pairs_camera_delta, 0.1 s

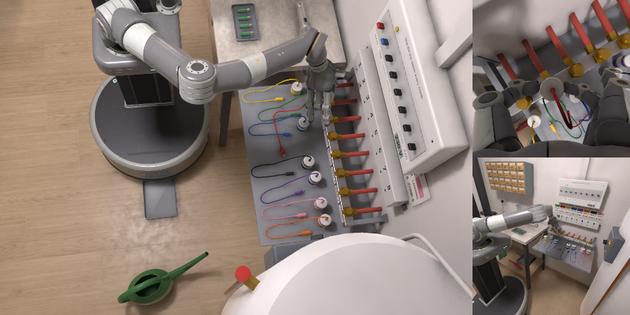R 329 -212 1630, 34 50 80, -43 84 -34, 39, tips 0 -33 156, 30 96 176, 0 30 161, -30 96 176. Base. Camera 1597, 6 -31 -95

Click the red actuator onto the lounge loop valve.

position x=+1 y=+0 z=+1 rotation rx=+0.0 ry=-0.1 rz=-0.1 grip=+15 thumb thumb_x=+0 thumb_y=-7 thumb_z=+5 index index_x=+0 index_y=+16 index_z=-9 middle middle_x=+0 middle_y=+10 middle_z=+4 ring ring_x=+0 ring_y=+16 ring_z=-9 | base forward=+0 left=+0 turn_left=+0.0
